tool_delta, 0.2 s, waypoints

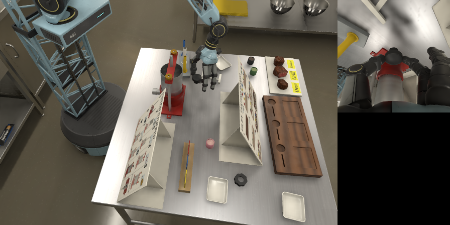R 131 919 903, -29 94 -18, 54 0 -84, 42, tips 0 -34 175, 30 95 176, 0 32 178, -30 95 176. Base. Camera 1024, -2 81 59, 100 2 0

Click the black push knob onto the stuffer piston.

R485505447499500496485t500528490i500500500m500459482r500500500 B500500500
